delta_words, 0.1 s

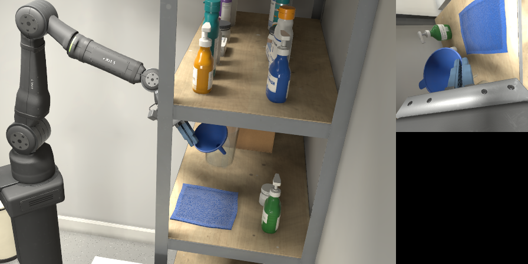R 31 754 1275, 59 70 -40, -73 67 10, 4. Camera 936, 3 49 87, 100 -6 0

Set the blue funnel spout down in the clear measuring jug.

R right 3 up 17 away 11 tipnear 5 ccw 3 tipright 2 close 4
